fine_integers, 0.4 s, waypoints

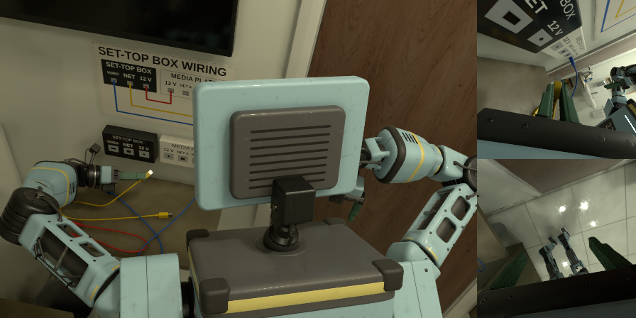R 311 -207 243, 1 0 -100, -42 -91 0, 110. L 595 264 124, 10 -97 -20, -65 -22 73, 12. Base. Camera -306 238 1010, 72 -22 -66, -19 -98 11
31113,-20657,24320,-30650,6764,-93,11000,59543,26393,12422,17278,-5575,5992,1197,0,0,0

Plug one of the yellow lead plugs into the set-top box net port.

31105,-20656,24321,-30654,6764,-95,11000,59466,30402,14608,16591,-647,5145,0,8,2,1
